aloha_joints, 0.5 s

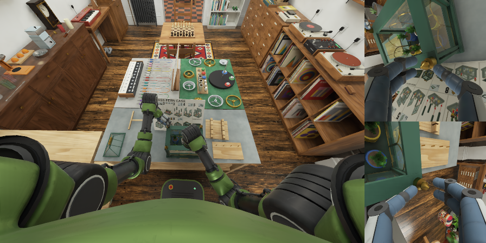R joints -36 -6 117 2 -110 120, 361 -106 231, 7 -61 -79, 8 -78 62, 26, tips 0 -22 146, 12 21 147, -12 21 147. L joints -1 15 92 -2 -106 -115, 519 138 229, -26 -56 -79, 34 71 -61, 26, tips 0 22 146, 12 -21 147, -12 -21 147. Torso joints 816. Base. Camera 101 6 986, 51 3 -86, 5 -100 0
[-0.021, 0.258, 1.612, -0.034, -1.847, -2.001, 0.21, 0.000, 0.022, 0.146, 0.012, -0.021, 0.147, -0.012, -0.021, 0.147, -0.628, -0.102, 2.045, 0.028, -1.922, 2.102, 0.21, 0.000, -0.022, 0.146, 0.012, 0.021, 0.147, -0.012, 0.021, 0.147, 0.816, 0.000, 0.000, 0.000]

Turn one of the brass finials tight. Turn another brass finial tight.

[-0.084, -0.005, 1.936, -0.026, -1.958, -0.679, 0.22, 0.000, 0.023, 0.146, 0.012, -0.021, 0.147, -0.012, -0.022, 0.146, -0.572, -0.394, 2.286, 0.026, -1.911, 0.794, 0.21, 0.000, -0.022, 0.146, 0.012, 0.021, 0.147, -0.012, 0.021, 0.147, 0.816, 0.000, 0.000, 0.000]
